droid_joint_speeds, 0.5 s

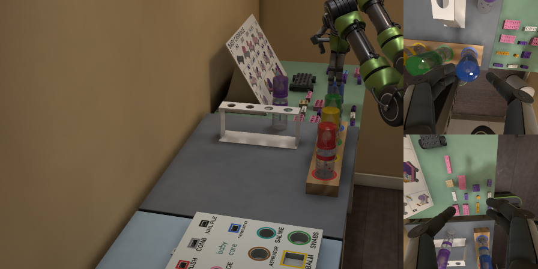R joints 49 13 116 31 -99 144, 424 -530 193, 1 2 -100, -100 0 -1, 55, tips 0 -37 145, 12 36 147, -12 36 147. L joints -52 25 100 22 -91 149, 390 -243 205, 2 1 -100, 0 -100 -1, 56, tips 0 37 146, 12 -36 147, -12 -36 147. Torso joints 644. Base. Camera 285 1402 831, 28 -85 -45, -96 -29 -5

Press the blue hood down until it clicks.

[0.00, 0.00, 0.00, 0.00, 0.00, 0.00, 0.56, 0.000, 0.000, 0.000, 0.000, 0.000, 0.000, 0.000, 0.000, 0.000, -0.04, 0.01, -0.16, 0.01, 0.19, -0.02, 0.55, 0.000, 0.000, 0.000, 0.000, 0.000, 0.000, 0.000, 0.000, 0.000, 0.000, 0.000, 0.000, 0.000]
